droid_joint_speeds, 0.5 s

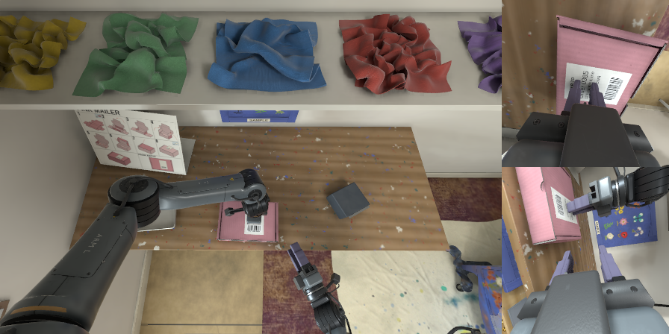R joints -8 46 -94 101 70 7 -54, 212 -149 153, 88 39 -26, 28 -1 96, 50. L joints 55 7 -100 79 -68 -31 67, 343 -12 89, 0 0 -100, -100 4 0, 20. Torso joints 730. Base. Camera 216 0 937, 36 0 -93, 0 -100 0

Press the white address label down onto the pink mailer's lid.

[0.00, 0.01, 0.00, 0.01, 0.00, 0.00, 0.00, 0.47, -0.03, 0.05, 0.02, 0.27, -0.14, -0.11, 0.24, 0.78, 0.000, 0.000, 0.000, 0.000]
